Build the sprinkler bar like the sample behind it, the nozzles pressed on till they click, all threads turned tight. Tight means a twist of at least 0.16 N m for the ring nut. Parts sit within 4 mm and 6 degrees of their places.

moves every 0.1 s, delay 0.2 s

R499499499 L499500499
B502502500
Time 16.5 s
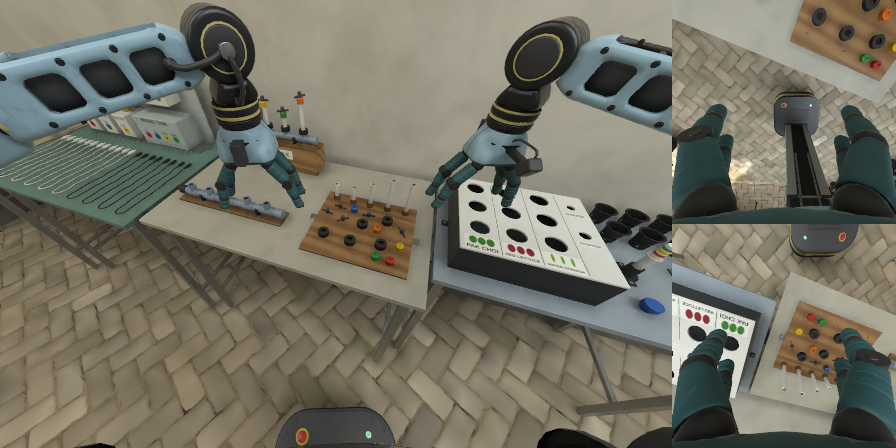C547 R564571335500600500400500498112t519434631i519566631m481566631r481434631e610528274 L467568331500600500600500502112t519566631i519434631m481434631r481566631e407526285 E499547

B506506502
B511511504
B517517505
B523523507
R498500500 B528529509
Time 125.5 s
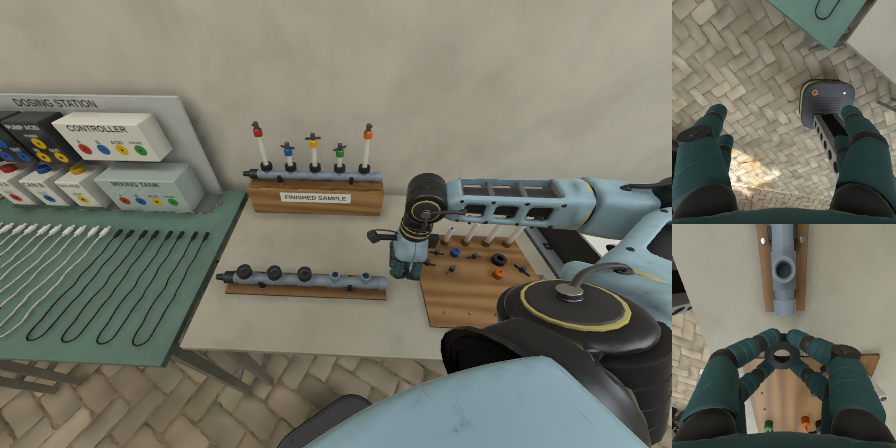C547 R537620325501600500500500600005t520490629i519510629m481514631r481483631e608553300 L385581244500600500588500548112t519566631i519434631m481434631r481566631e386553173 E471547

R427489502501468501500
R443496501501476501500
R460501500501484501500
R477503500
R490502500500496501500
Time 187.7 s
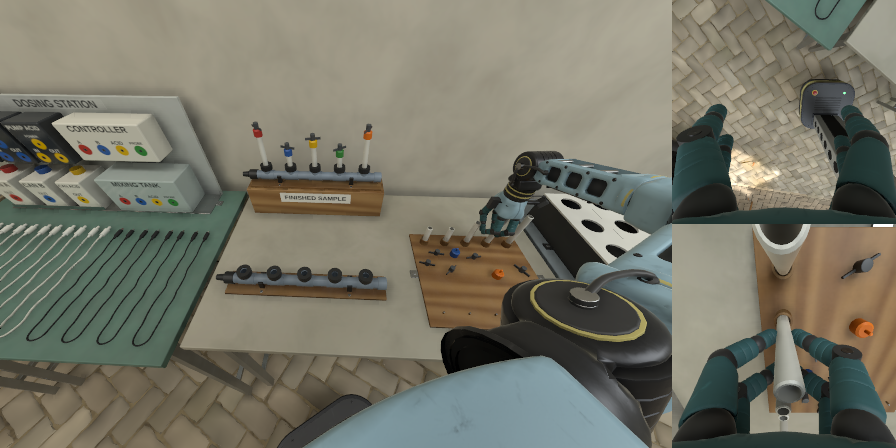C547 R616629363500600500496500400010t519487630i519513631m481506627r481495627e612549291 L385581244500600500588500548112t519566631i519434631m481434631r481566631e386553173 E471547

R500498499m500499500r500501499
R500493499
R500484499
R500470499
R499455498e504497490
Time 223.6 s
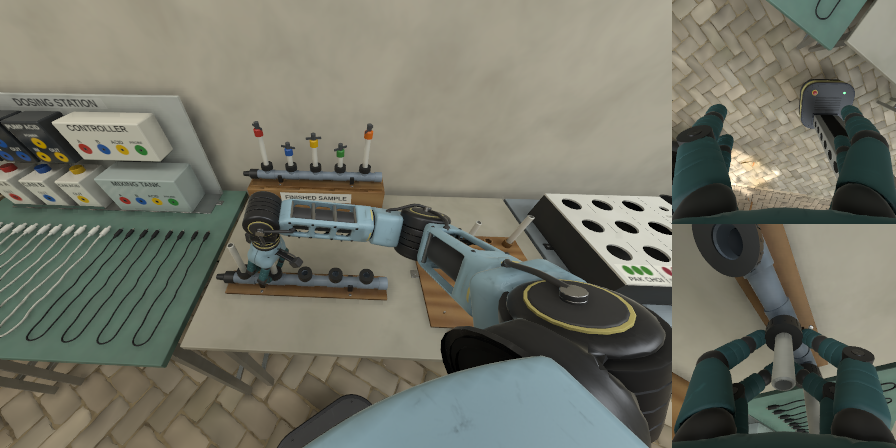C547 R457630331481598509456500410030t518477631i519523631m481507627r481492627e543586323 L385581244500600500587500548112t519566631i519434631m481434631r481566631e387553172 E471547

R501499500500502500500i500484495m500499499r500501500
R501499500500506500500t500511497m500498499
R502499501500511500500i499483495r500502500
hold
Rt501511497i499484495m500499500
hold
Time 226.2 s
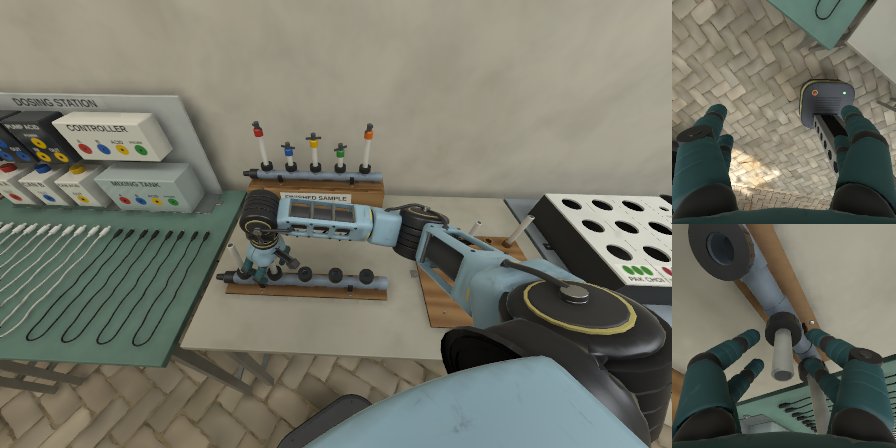C547 R457627331483598511447500415047t518468631i519532631m481531631r481469631e542586323 L385581244500600500587500548112t519566631i519434631m481434631r481566631e387553172 E471547

R527445506500498500500t500505500i500495500m500495500r500505500
R548456511499496499500
R567472515499494498500t500505500i500495500m500495500r500505500
R580488518498493497500t500505500i500495500m500495500r500506500
R586496519498492496500t500505500i500495500m500495500
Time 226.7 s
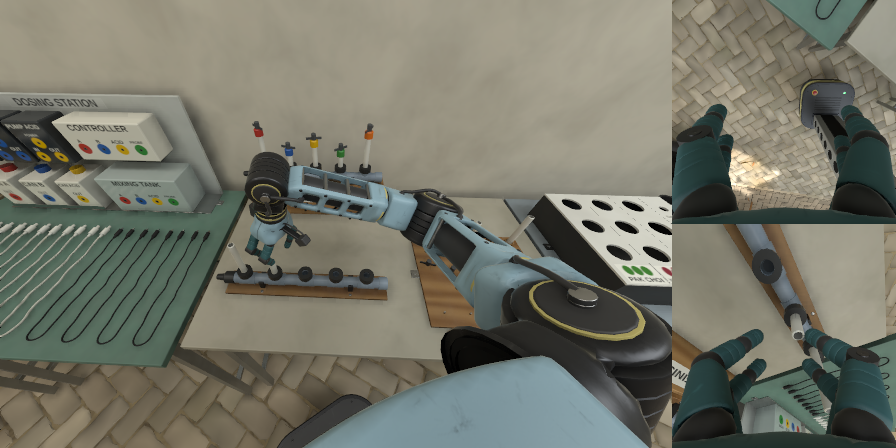C547 R466609333482598510449500414040t518472631i519528631m481528631r481473631e547579326 L386581244500600500587500548112t519566631i519434631m481434631r481566631e387553172 E471547

R588500519498491496500t500503499i500495499m500496499r500505499
R588502519498491496500t500510497i500485495m500485495r500515495
R588502519498490496500t500504500i500494499m500495499r500506499
R588503519498490495500t500508498i500489497m500489497r500512496
R589502519499489495500t500495501i500506502m500506502r500493502
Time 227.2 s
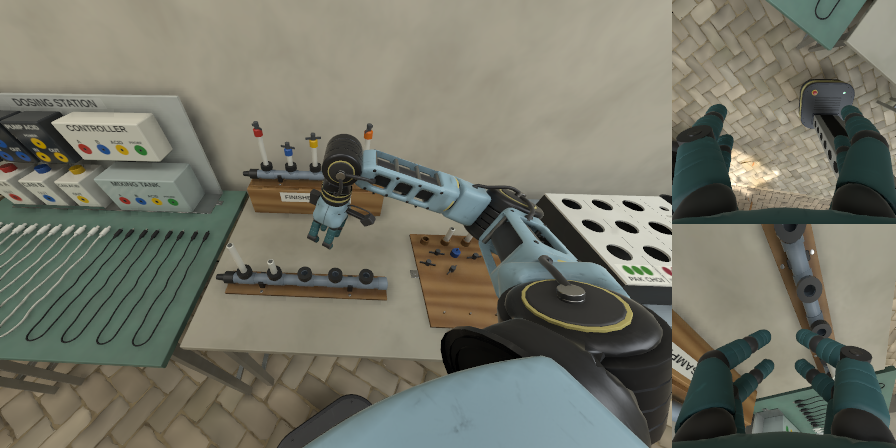C547 R495608340485599507458500409024t518480630i519520630m481520630r481481630e576575322 L385581244500600500587500548112t519566631i519434631m481434631r481566631e387553172 E471547

R588502519499489495500t500495501
R588502519499489495500t500494502
R587501519499490495500i500504501
R587501519499490495500m500502501
R587501519500490495500
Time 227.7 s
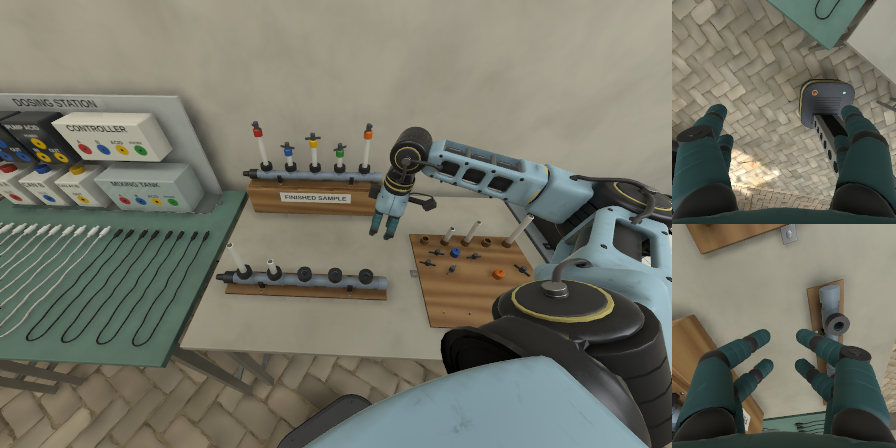C547 R533609349490599503473500404026t518478631i519521630m481520630r481480631e601560308 L385581244500600500587500548112t519566631i519434631m481434631r481566631e386553172 E471547

R587501519500490495500
R587501519500490496500
R587501518500491496500
R586502518500492496500e505488485
R581503517500493496500
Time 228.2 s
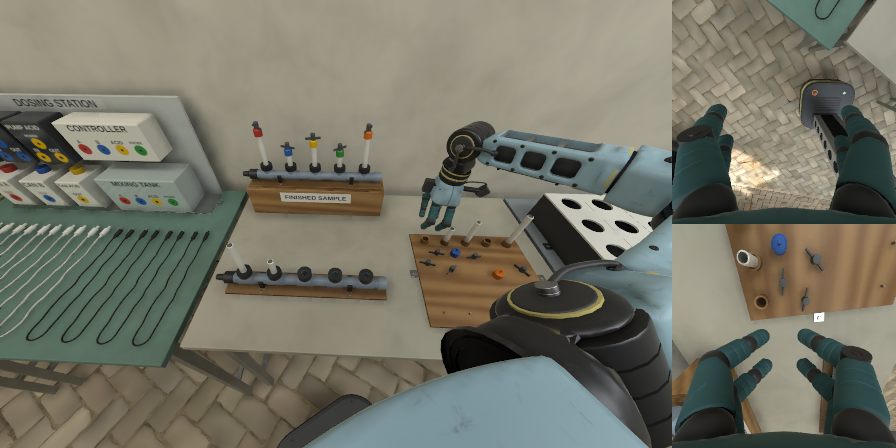C547 R567610357495600500486500401028t518478631i519522631m481522631r481479631e610543294 L385581244500600500587500548112t519566631i519434631m481434631r481566631e386553173 E471547

R572505515500493496500
R556508511
R539510507
R522509504501498498500
hold
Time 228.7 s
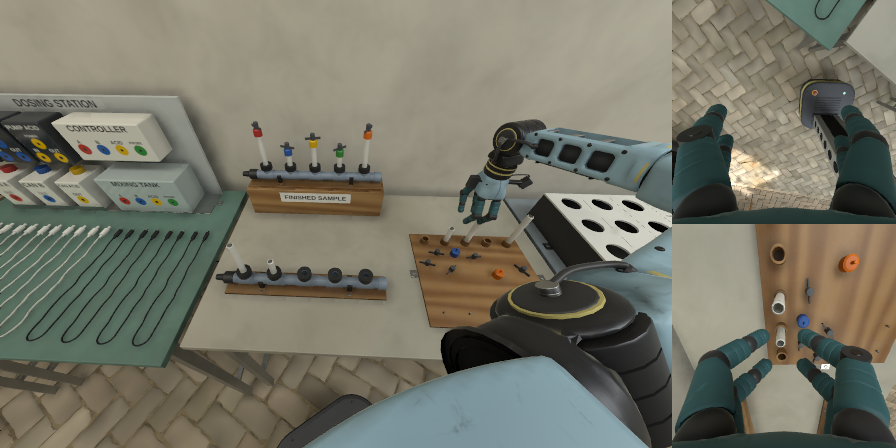C547 R596612363498600499495499400028t518478631i519522631m481522631r481479631e611540290 L385581244500600500587500548112t519566631i519434631m481434631r481566631e386553173 E471547

hold
hold
hold
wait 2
R499499498
R498499498
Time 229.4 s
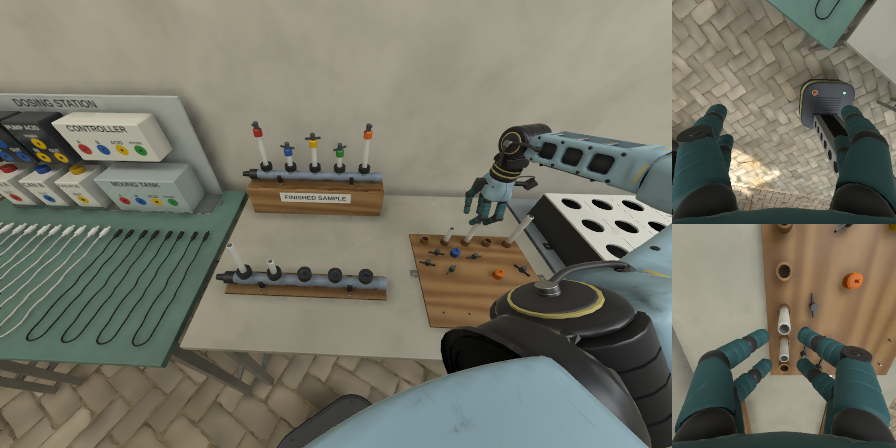C547 R600614364500600500496500400028t518478631i519522631m481522631r481479631e611541290 L385581244500600500587500548112t519566631i519434631m481434631r481566631e386553173 E471547

hold
hold
hold
R500505499
R500512499
R500522499
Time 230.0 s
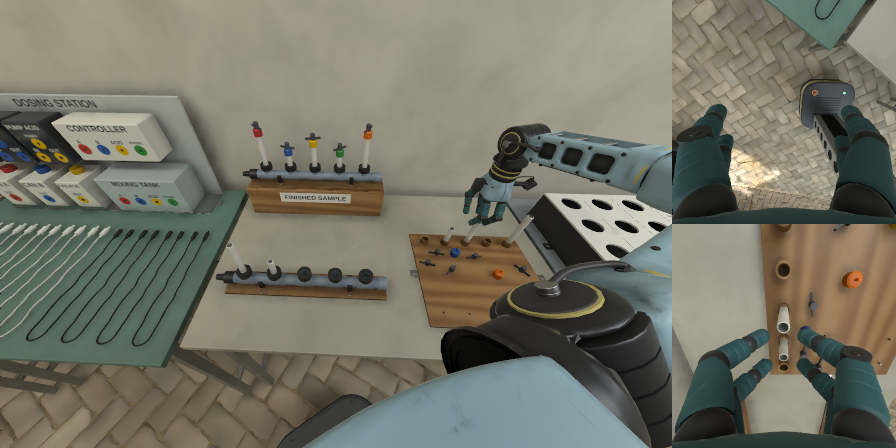C547 R600614364500600500496500400028t518478631i519522631m481522631r481479631e611541290 L385581244500600500587500548112t519566631i519434631m481434631r481566631e386553173 E471547

R500529499
R500533499
R500533499
R500527499500500500500
R500520499
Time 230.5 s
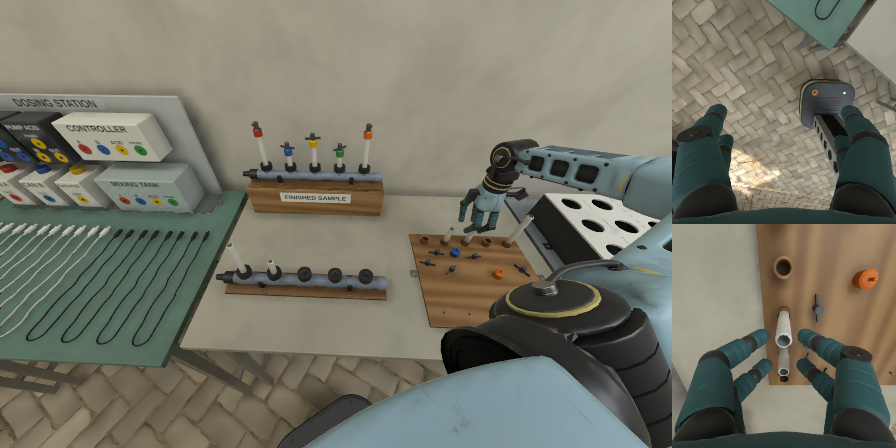C547 R600624364500600500496500400028t518478631i519522631m481522631r481479631e611543292 L385581244500600500588500548112t519566631i519434631m481434631r481566631e386553173 E471547

R500512499
hold
hold
Rt500505500i500495500m500495500r500504500
Ri500490500
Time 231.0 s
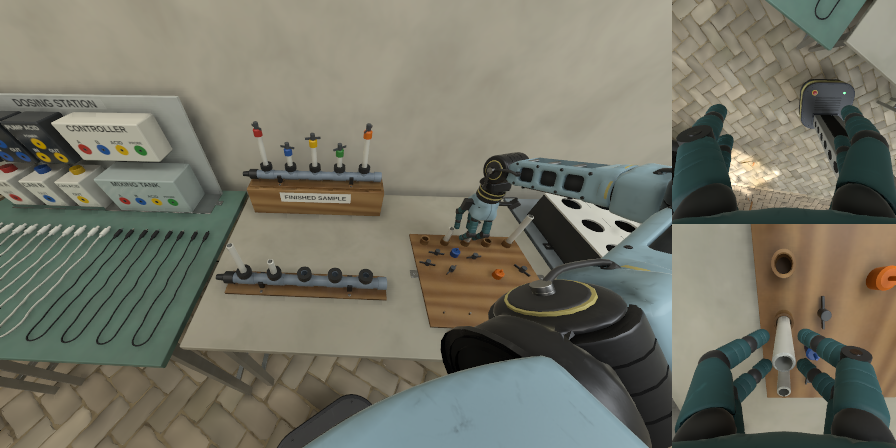C547 R600631364500600500496500400028t518478631i519522631m481522631r481479631e610546294 L385581244500600500587500548112t519566631i519434631m481434631r481566631e386553173 E471547

Rt500505500i500496500m500495500r500504500
Rt500505500i500496500m500495500r500504500
Rt500505500i500497500m500495500r500504500
Rt500504500m500496500r500504500
Rt500503499i500496499m500496499r500503499
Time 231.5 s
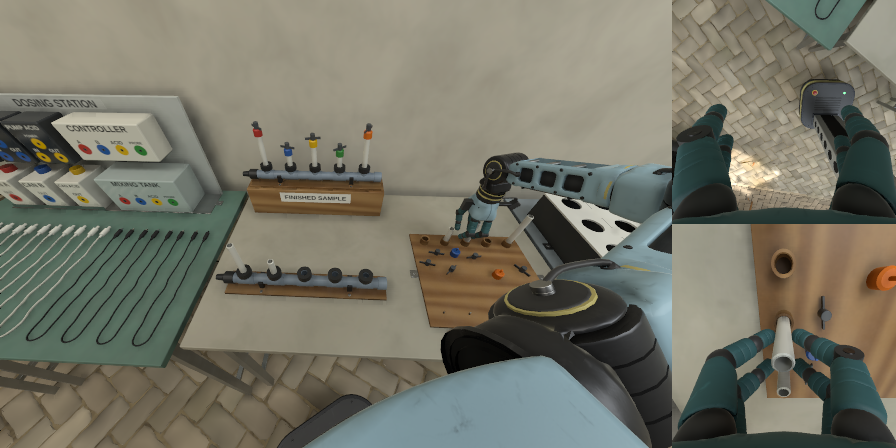C547 R600631364500600500496500400014t518485631i519515631m481516631r481484631e610546294 L385581244500600500587500548112t519566631i519434631m481434631r481566631e386553173 E471547

Rt500508496i500487494m500488495r500511495
Rt500513493i500479489m500481490r500518491
Ri500479490m500484492
Rt500513494i500479490m500488493r500512494
Rt500514494i500478489m500487493r500513494
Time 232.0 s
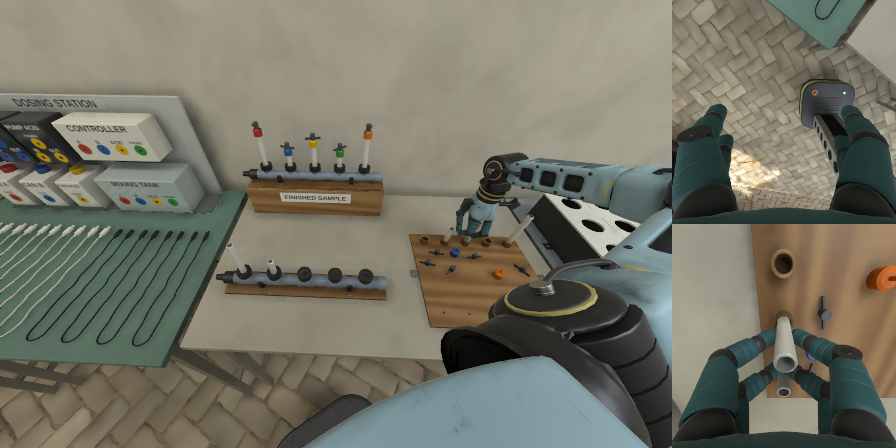C547 R600631364500600500496500400010t518487630i519513630m481505627r481493627e610546294 L385581244500600500587500548112t519566631i519434631m481434631r481566631e386553173 E471547

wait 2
R500493499r500513493
R500484499
R500468499
R497455498500499500500
R484445493500492500500
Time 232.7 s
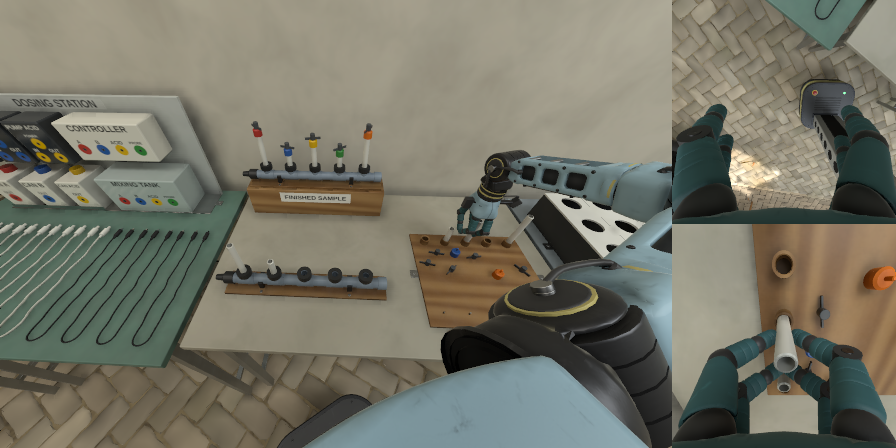C547 R600628364500600500496500400010t518487630i519513630m481505627r481494627e610545294 L385581244500600500587500548112t519566631i519434631m481434631r481566631e386553172 E471547

R466443487500483500500
R446453480500473500500e503491489
R431468475499465500500
R421483472499458501500
R417494470499454501500
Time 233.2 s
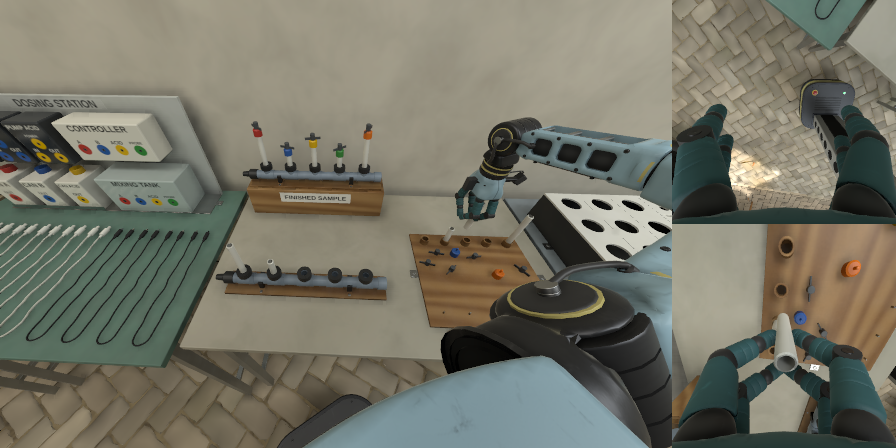C547 R588609360500600501515501401009t518488630i519513630m481505627r481494627e612539289 L385581244500600500587500548112t519566631i519434631m481434631r481566631e386553173 E471547

R415500469499450501500
R415502469500448501500
R415503469500446501500
R415503469500445501500
R414503469499445501500
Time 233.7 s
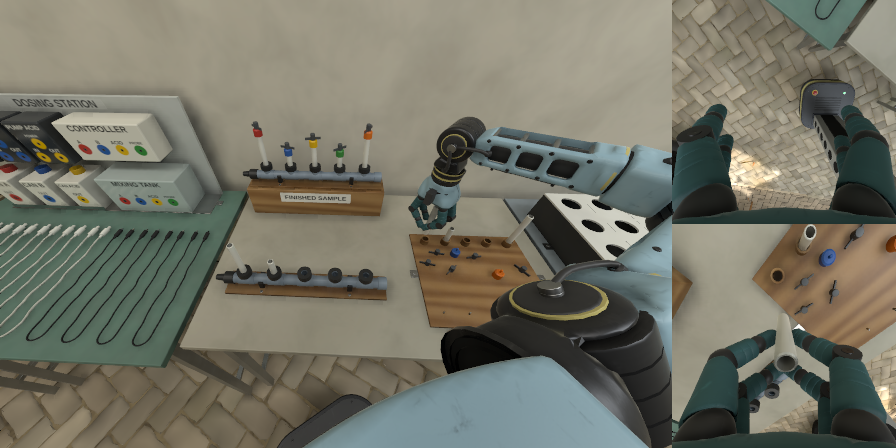C547 R556607349501600500572499430009t518488630i519513630m481505627r481494627e610544294 L385581244500600500588500548112t519566631i519434631m481434631r481566631e386553173 E471547

R414503469499446501500e451558550
R415503469500447501500e441555547
R415502469500449501500e433543544
R415502469500451501500e428525541
R416502470500454501500e426508537
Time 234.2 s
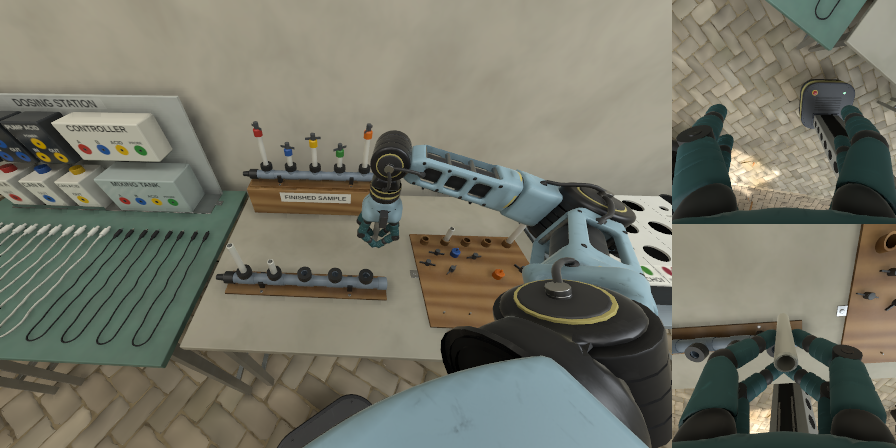C547 R522608337501600499600499497009t518488630i519513630m481505627r481494627e596565312 L385581244500600500588500548112t519566631i519434631m481434631r481566631e386553172 E471547

R421503472500459501500e429497531
R430505474501466501500e436491523
R447508480501475501500e450491515
R463510486500484501500
R480509492
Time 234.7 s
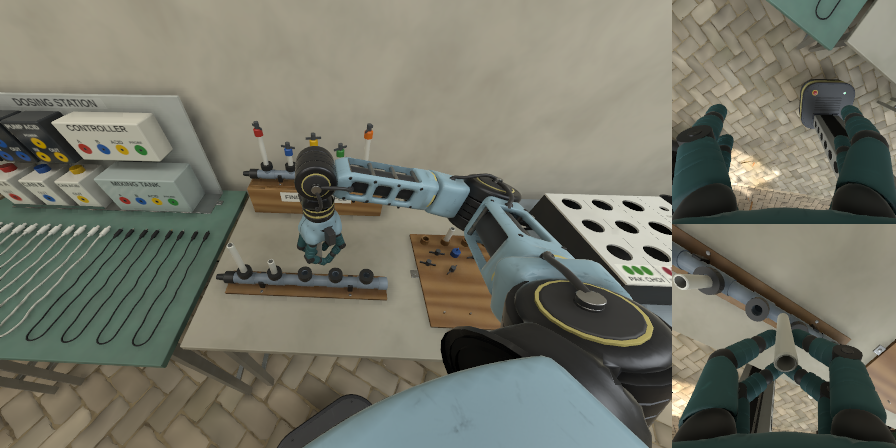C547 R491610327501600500585499553009t518488630i519513630m481505627r481494627e568571327 L385581244500600500588500548112t519566631i519434631m481434631r481566631e387553172 E471547

R491506496500496501500t500513495i500477488
hold
hold
R501500500500500501500
hold
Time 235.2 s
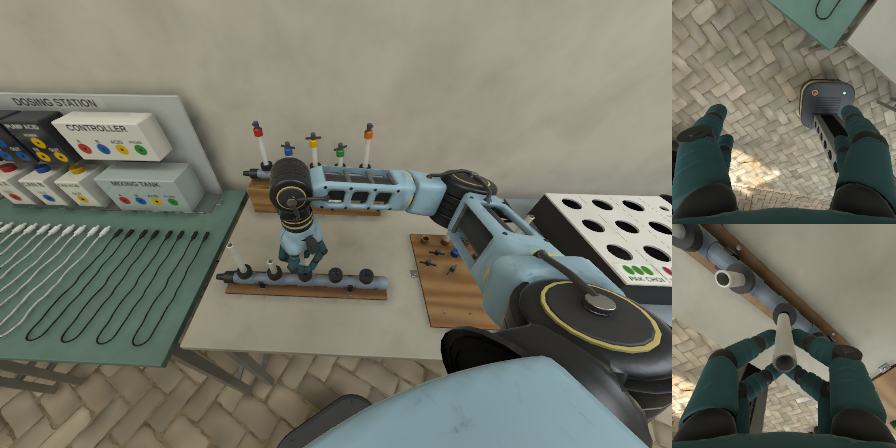C547 R483612324501600500579499562009t518487630i519513630m481505627r481494627e558570329 L385581244500600500587500548112t519566631i519434631m481434631r481566631e387553172 E471547

hold
R503502499
R503504499
R504506499
R503506499501500500500
R503507499
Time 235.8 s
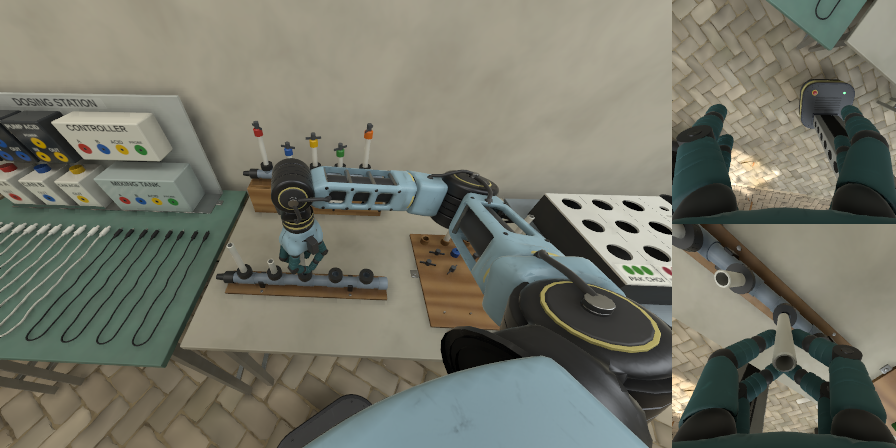C547 R483613324500600500579500562009t518487630i519513630m481505627r481494627e559570329 L385581244500600500587500548112t519566631i519434631m481434631r481566631e387553172 E471547

R502507499
R502507499
R501506499
R501506500
R501507500
